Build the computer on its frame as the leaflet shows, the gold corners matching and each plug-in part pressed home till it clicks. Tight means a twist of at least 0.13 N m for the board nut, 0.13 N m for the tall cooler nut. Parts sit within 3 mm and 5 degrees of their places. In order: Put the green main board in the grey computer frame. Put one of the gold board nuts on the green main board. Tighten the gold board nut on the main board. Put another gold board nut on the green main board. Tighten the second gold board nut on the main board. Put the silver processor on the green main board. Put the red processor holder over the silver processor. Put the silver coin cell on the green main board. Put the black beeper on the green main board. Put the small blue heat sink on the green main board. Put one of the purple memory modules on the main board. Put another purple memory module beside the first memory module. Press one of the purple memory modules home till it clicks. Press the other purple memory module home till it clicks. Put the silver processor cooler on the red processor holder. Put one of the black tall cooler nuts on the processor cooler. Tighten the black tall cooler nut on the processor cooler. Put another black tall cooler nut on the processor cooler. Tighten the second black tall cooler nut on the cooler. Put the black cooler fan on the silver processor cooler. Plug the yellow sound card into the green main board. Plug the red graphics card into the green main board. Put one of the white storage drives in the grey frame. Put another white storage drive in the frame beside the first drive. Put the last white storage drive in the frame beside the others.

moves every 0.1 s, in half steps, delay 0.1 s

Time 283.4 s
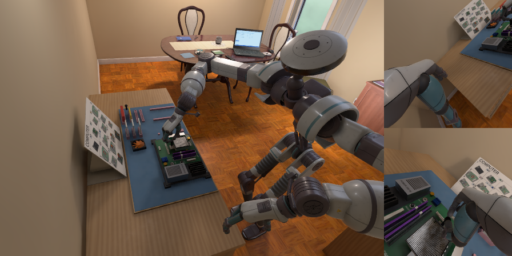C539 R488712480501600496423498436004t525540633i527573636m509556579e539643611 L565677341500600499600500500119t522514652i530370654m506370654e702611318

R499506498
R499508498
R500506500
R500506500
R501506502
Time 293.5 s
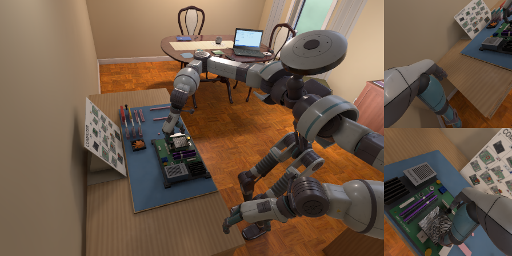C539 R495708487530593522426537444053t522510654i519612654m508554593e530638601 L564677341500600499600500499119t522514652i530370654m506370654e702611318

R493494519i500489500
R480490510i501490500e500488504
R474490474i500496500
R481494441i501503501
R519500440i501505501
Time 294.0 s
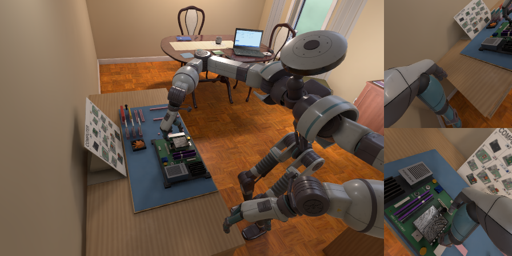C539 R491706484530593522426537444048t522510654i521602654m508554593e528637597 L565676341500600499600500500119t522514652i530370654m506370654e702612318

R554504465i501504500
R549508502
R521508529
R497508528
R486504516
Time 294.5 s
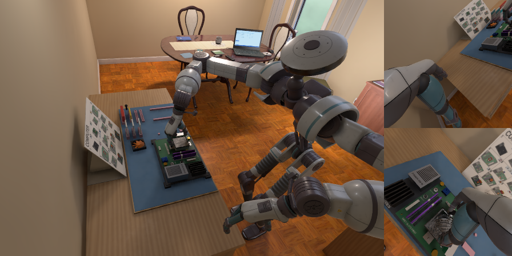C539 R499708483530593522426537444051t522510654i524608654m508554593e528639598 L565676341500600499600500500119t522514652i530370654m506370654e702611318

R482506512
R482504516i496499500e504492507
R485504521i496499500
R490502525i495496500
R497504525i497492500
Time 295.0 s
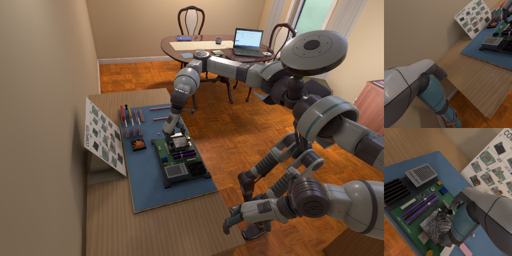C539 R495708485530593522426537444054t522510654i520613654m508554593e530638600 L564677341500600499600500500119t522514652i530370654m506370654e702611318

R501500523i499490501
R491494520i501489501
R480490510i501490501
R474490474i501496500
R483494440i501502500
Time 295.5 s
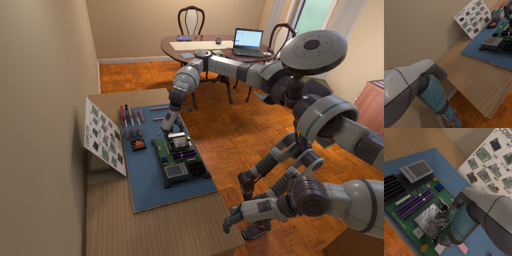C539 R492707488530593522426537444048t522509654i520601655m508554593e530638601 L565676341500600499600500500119t522514652i530370654m506370654e702611318

R519500440i501504500e470500457
R551504465i500504500e489500483
R547506503e509500513
R523510528e518500529
R498508530i500501500
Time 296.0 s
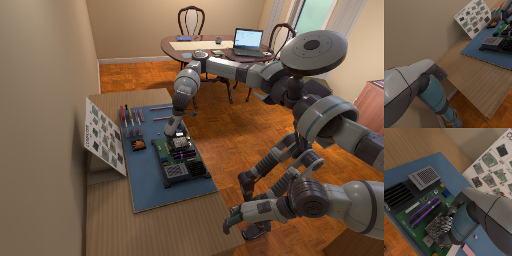C539 R499708482530593522426537444050t522510654i521606655m508554593e528638597 L565677341500600499600500500119t522514652i530370654m506370654e702611318

R486506516
R483506514
R483504518i497499499
R486504523i497497499
R492504524i497494500
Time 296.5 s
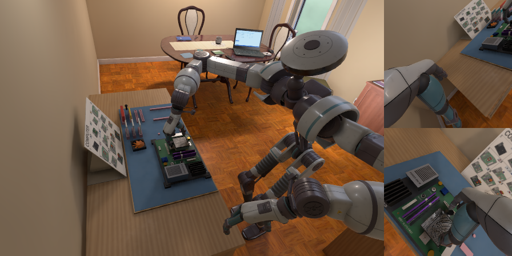C539 R495708484530593522426537443054t522510654i522613654m508554593e529638599 L565677340500600499600500500119t522514652i530370654m506370654e702611318

R498502523i498490500
R504500521i499489501
R506500513i501488501
Ri501489501
Ri501491500
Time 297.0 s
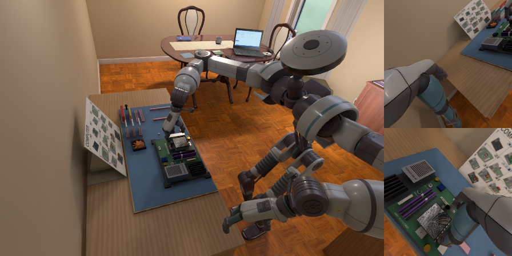C539 R495708489530593522425537445050t522509654i520606654m508554593e531638602 L564677341500600499600500499119t522514652i530370654m506370654e702611318

hold
Ri501494500
R498496501i501495500
R485492507i502496500
R477488494
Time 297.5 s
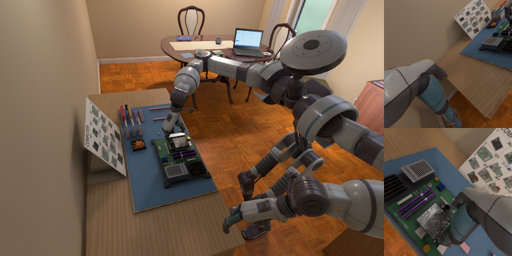C539 R494708489530593522425537445047t522510654i521600654m508554593e531637602 L565677341500600499600500500119t522514652i530370654m506370654e702611318

R475490457i501502501
R495496437500498500500i500505500
R536502448i499505500e479498471
R555506481
R539508516
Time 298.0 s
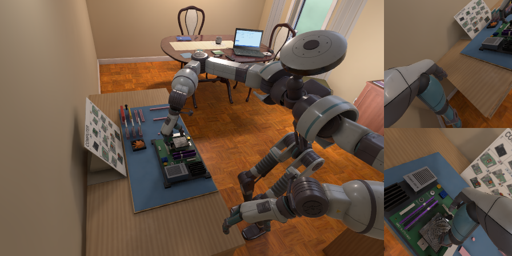C539 R497707479530593523426537444050t522510654i521605655m508554593e526637595 L564677340500600499600500500119t522514652i530370654m506370654e702611318

R511510531i500501500
R491506523
R484504513
R483506514
R484504520i497499500
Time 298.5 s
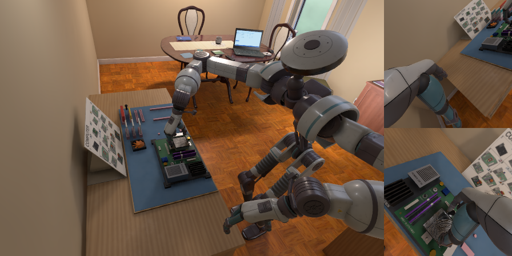C539 R497708483530593522427537443051t522510654i524608655m508554593e529638599 L565677340500600499600500500119t522514652i530370654m506370654e702611318

R487502525i496497500
R493502526i496493500
R501502523i498490500
R499498520i500489501
R486492519i501489501
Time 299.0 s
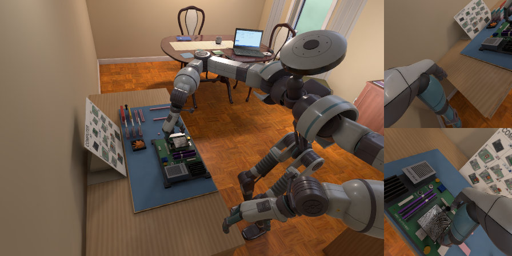C539 R495708488530593522426537444052t522509654i520609654m508554593e531638602 L564677341500600499600500499119t522514652i530370654m506370654e702611318

R477490498i501491501
R474490460i501500500e471492462
R495496437i501504500
R535500447
R556508480i500503500
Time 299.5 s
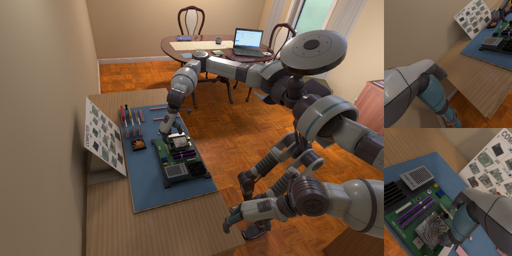C539 R494707480530593523426538444050t522510654i521605655m508554593e526637595 L564677340500600499600500500119t522514652i530370654m506370654e702611318

R539510516
R511510531
R492506524
R483504514
R481504515
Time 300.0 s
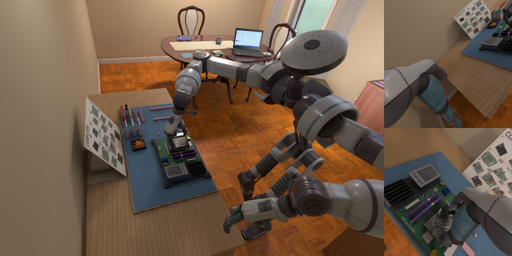C539 R498708483530593522427537443051t522510654i524608655m508554593e529638598 L565677340500600499600500500119t522514652i530370654m506370654e702611318

R484504520i497498499
R489502524i496496499
R495502525i497492500
R501502523i498489500
R499498520i501488501
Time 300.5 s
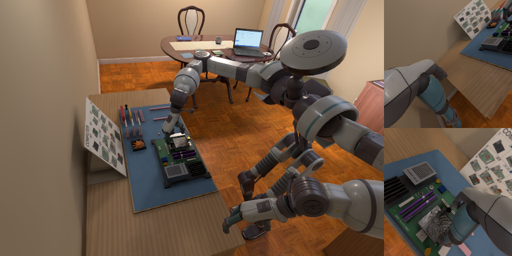C539 R495709487530593522426537444053t522510654i519612654m508554593e531638601 L564677341500600499600500499119t522514652i530370654m506370654e702611318

R488492518i501488501
R477488498e493488493
R474490460i501499500
R494496435i501504500
R536504446i501505500
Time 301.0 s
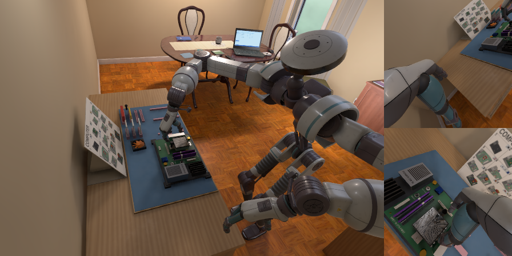C539 R491707482530593522426537444048t522510654i521602655m508554593e527637596 L565676341500600499600500500119t522514652i530370654m506370654e702611318

R555506481i500504500
R538508518
R511508531
R491506523
R483506514
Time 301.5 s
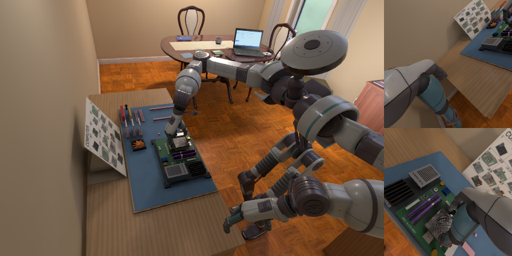C539 R498708483529593522426537443051t522510654i523608655m508554593e529639598 L565676341500600499600500500119t522514652i530370654m506370654e702611318

R481506515
R484502520i497498500
R489502524i496496500e507492510
R496502524i497492500
R502502522i499489501
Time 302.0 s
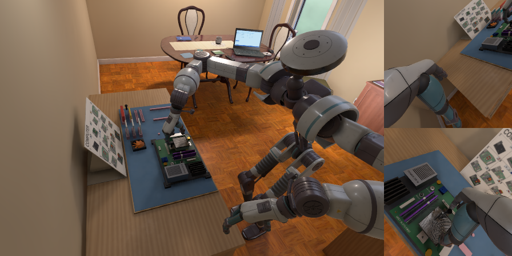C539 R495709486530593522426537443054t522510654i519613654m508554593e530638600 L564677341500600499600500500119t522514652i530370654m506370654e702611318

R505500518i501488501
Ri501488501
Ri501490500
Ri501494500
hold
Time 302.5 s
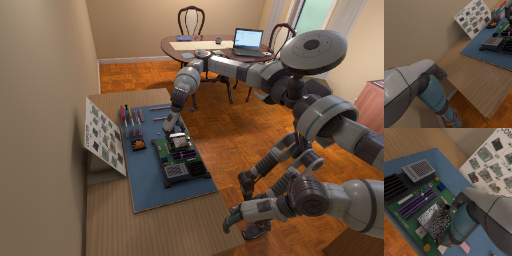C539 R495709489530593522425537445049t522509654i520603655m508554593e531638602 L565677341500600499600500500119t522514652i530370654m506370654e702611318

Ri501497500
R494496502i501498500
R480490506i502499500
R475488480i502500500
R479492445i500504500
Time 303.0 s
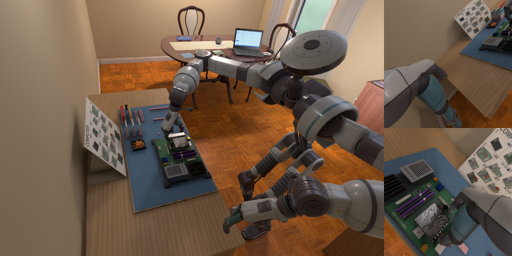C539 R492707488530593522426537444048t522510654i522601655m508554593e530637601 L565676341500600499600500500119t522514652i530370654m506370654e702611318

R512498437i499504500e467500452
R548502457i499504500e485500476
R550506496e505500508
R526512526e517502527
R501508531
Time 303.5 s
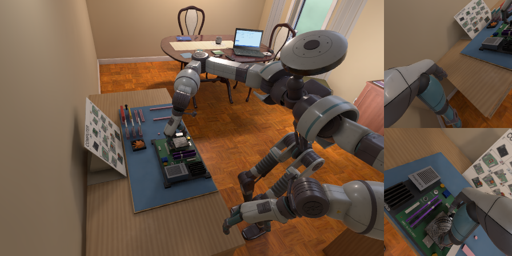C539 R499708481530593523426537444050t522510654i521606655m508554593e528638597 L565677341500600499600500500119t522514652i530370654m506370654e702612318

R488504518
R483506514
R482504516i497498500
R487504520
R492502524i496494500
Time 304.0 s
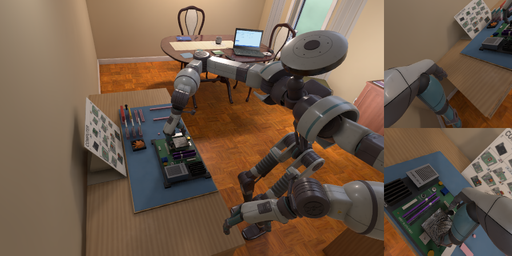C539 R496708484529593522427537443053t522510654i522612654m508554593e529638599 L565677340500600499600500500119t522514652i530370654m506370654e702611318

R497502525i497491500
R502502522i499489500
R496496519i501488501
R482490516i501489501
R475488483i501492500
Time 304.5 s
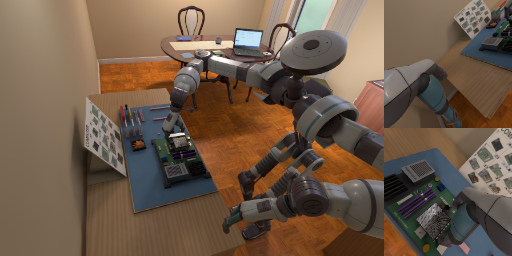C539 R493708490530593522426537444048t522509654i520602655m508554593e532637603 L565676341500600499600500499119t522514652i530370654m506370654e702611318

R478494443i501502500
R511500436i501505500e465500449
R548504457i500506500e485500476
R550506496i500503500e507498510
R527510528
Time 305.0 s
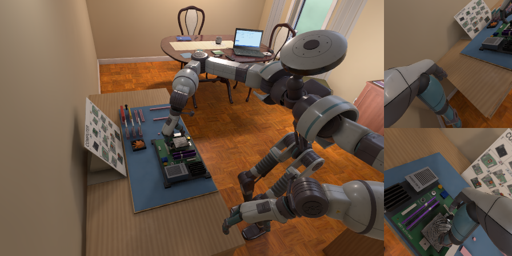C539 R498708479530593523426538444050t522510654i521606655m508554593e526638595 L564677340500600499600500500119t522514652i530370654m506370654e702611318

R502508532
R488506518
R483506514
R482504516i497497500
R487502520
